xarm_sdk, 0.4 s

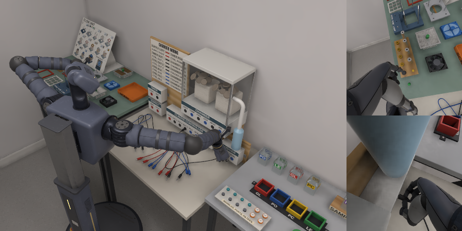R 524 -567 835, 44 34 -83, -24 -85 -47, 0, tips 16 36 104, 19 58 107, 7 45 62, -10 43 56, -22 42 51. L 412 341 1057, 18 -49 -85, 0 -87 50, 72, tips 15 12 123, 16 -106 124, 6 -44 74, -10 -40 66, -21 -39 60. Base. Camera -742 -964 2133, 69 40 -61, 51 -86 1
right.set_servo_cartesian([524.0, -567.2, 834.9, -150.6, -17.0, -24.9])
right.set_gripper_position(3)
right.move_thumb(15.8, 36.5, 104.4)
right.move_index(18.5, 58.3, 107.1)
right.move_middle(6.6, 45.4, 62.2)
right.move_ring(-10.3, 43.4, 56.0)
right.move_little(-21.9, 42.1, 50.6)
left.set_servo_cartesian([412.4, 340.5, 1057.3, 149.5, -8.8, 5.0])
left.set_gripper_position(638)
left.move_thumb(15.1, 12.3, 123.0)
left.move_index(15.5, -105.6, 123.8)
left.move_middle(6.2, -44.1, 73.9)
left.move_ring(-9.9, -40.2, 66.2)
left.move_little(-21.0, -39.1, 59.5)
base.move(0.0, 0.0, 0.0)

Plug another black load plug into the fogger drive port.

right.set_servo_cartesian([535.4, -567.9, 835.4, -150.4, -17.2, -24.7])
right.set_gripper_position(0)
right.move_thumb(22.4, 60.4, 88.5)
right.move_index(24.0, 34.3, 88.2)
right.move_middle(6.6, 45.4, 62.3)
right.move_ring(-10.5, 43.4, 56.1)
right.move_little(-21.5, 42.1, 49.8)
left.set_servo_cartesian([413.8, 340.1, 1056.8, 149.6, -8.7, 5.0])
left.set_gripper_position(634)
left.move_thumb(15.1, 12.0, 123.1)
left.move_index(15.7, -105.7, 124.2)
left.move_middle(6.1, -44.1, 73.8)
left.move_ring(-10.0, -40.3, 65.7)
left.move_little(-21.6, -39.1, 60.1)
